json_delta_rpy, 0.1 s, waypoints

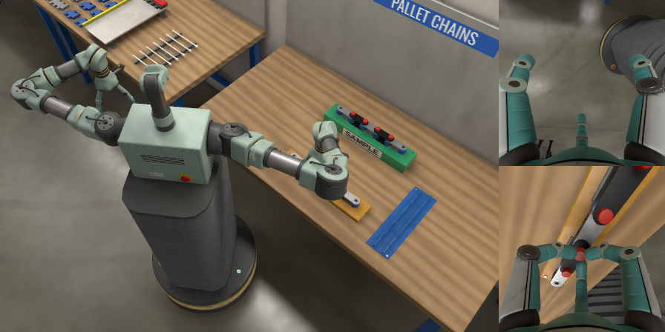R 145 -525 901, 0 0 -100, -81 59 0, 13, tips 0 -17 132, 11 7 132, -12 6 132. L 332 360 1009, 0 0 -100, 0 -100 0, 142, tips 0 82 147, 71 -41 147, -71 -41 147. Base. Camera -797 -437 2294, 55 11 -83, 14 -99 -4

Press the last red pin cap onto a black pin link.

{"right": {"position": {"x": 0.0, "y": 1.0, "z": 0.2}, "grip": 0.01, "thumb": {"thumb_x": 0.0, "thumb_y": 14.3, "thumb_z": -9.6}, "index": {"index_x": -17.1, "index_y": -11.9, "index_z": -17.0}, "middle": {"middle_x": 19.0, "middle_y": -10.1, "middle_z": -17.0}}, "left": {"position": {"x": -0.1, "y": 0.5, "z": -0.5}, "rotation": {"roll": -0.1, "pitch": 0.0, "yaw": 0.0}}, "base": {"forward": 0.1, "left": 0.5, "turn_left": 0.0}}
